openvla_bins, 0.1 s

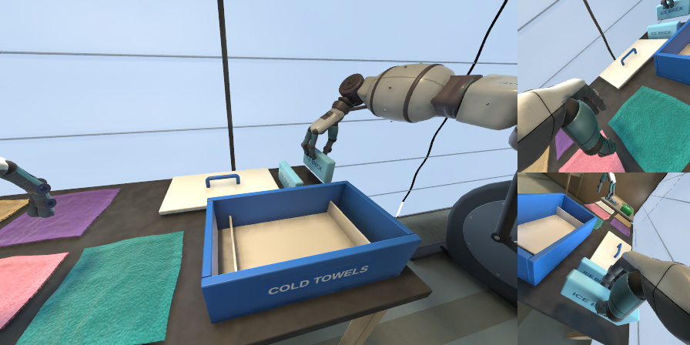R 237 -73 680, 2 88 48, -98 12 -18, 26, tips 22 35 152, 29 81 154, 6 82 154. L -418 90 287, 0 88 48, -8 48 -88, 70, tips 21 -13 154, 30 -103 155, 6 -103 154. Base. Head -11 29. Camera 408, 0 -88 -48

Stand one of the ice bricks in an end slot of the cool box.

128 120 118 128 128 128 24 128 128 128 128 128 128 128 128 128 128 128 128 128 128 128 152 128 128 128 128 128 128 128 128 128 128 128 128 128 128
